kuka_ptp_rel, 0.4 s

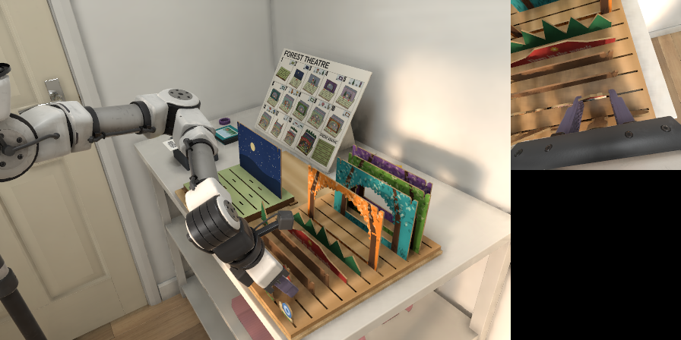R joints -25 79 107 130 -41 -94 -109, 607 -233 42, 51 0 -86, 1 -100 0, 44. Torso joints 682. Base. Camera 344 -685 591, 39 77 -50, 86 -50 -9

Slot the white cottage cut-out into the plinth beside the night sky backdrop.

PTP_REL {A1 -0.02, A2 -0.19, A3 0.26, A4 -0.27, A5 0.30, A6 0.20, A7 0.10}
GRIP(3.9)
